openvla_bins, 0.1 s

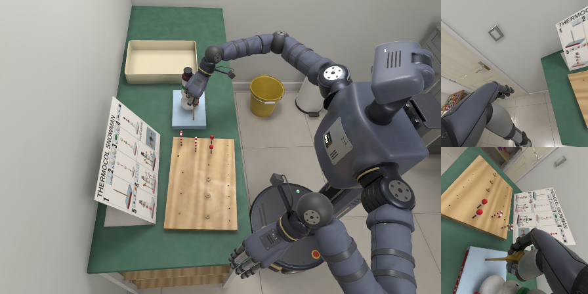R -115 -200 1229, -31 40 86, -39 77 -50, 13, tips 15 31 124, 24 58 126, 6 59 125, -11 42 56, -22 42 51. L 83 263 721, -7 54 84, 87 -37 31, 96, tips 15 12 123, 21 -106 124, 4 -106 125, -13 -107 122, -28 -104 102. Base. Camera 1090, 7 -54 -84

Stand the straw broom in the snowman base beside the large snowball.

128 129 130 128 128 128 0 128 128 128 128 128 128 128 128 128 128 128 128 128 128 128 128 128 128 128 128 128 255 128 128 128 128 128 128 128 128 128 128 128 128 128 128 128 128 128 128
